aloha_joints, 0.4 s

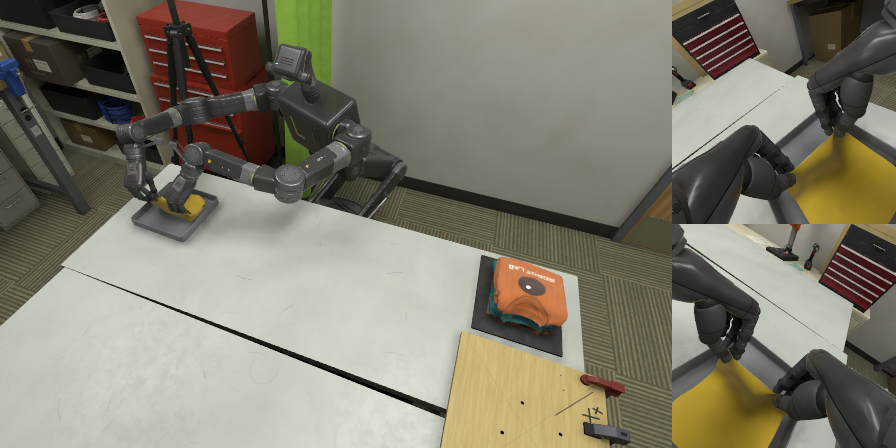R joints 105 28 -69 52 95 -74 -10, 718 -166 85, -19 15 -97, 81 59 -6, 0, tips 16 39 125, 23 53 126, 2 50 126, -13 47 121, -28 49 109. L joints 108 5 -79 70 57 -79 77, 677 -69 83, -3 -24 -97, -99 -15 6, 0, tips 16 -36 125, 21 -51 126, 5 -51 126, -12 -47 122, -27 -49 109. Torso joints 103. Base. Camera 989 974 1026, -50 -47 -73, -71 71 2
[1.880, 0.095, -1.376, 1.214, 1.002, -1.383, 1.352, 0.00, 0.016, -0.036, 0.125, 0.021, -0.051, 0.126, 0.005, -0.051, 0.126, -0.012, -0.047, 0.122, -0.027, -0.049, 0.109, 1.827, 0.488, -1.200, 0.909, 1.651, -1.286, -0.170, 0.00, 0.016, 0.039, 0.125, 0.023, 0.053, 0.126, 0.002, 0.050, 0.126, -0.013, 0.047, 0.121, -0.028, 0.049, 0.109, 0.103, 0.000, 0.000, 0.000]

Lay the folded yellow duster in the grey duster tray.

[1.860, 0.087, -1.375, 1.150, 1.015, -1.350, 1.307, 0.01, 0.019, -0.070, 0.109, 0.019, -0.030, 0.116, 0.005, -0.041, 0.121, -0.012, -0.046, 0.121, -0.027, -0.049, 0.109, 1.825, 0.421, -1.205, 0.788, 1.646, -1.290, -0.228, 0.00, 0.019, 0.073, 0.109, 0.019, 0.033, 0.117, 0.005, 0.040, 0.120, -0.013, 0.048, 0.121, -0.028, 0.049, 0.109, 0.103, 0.000, 0.000, 0.000]
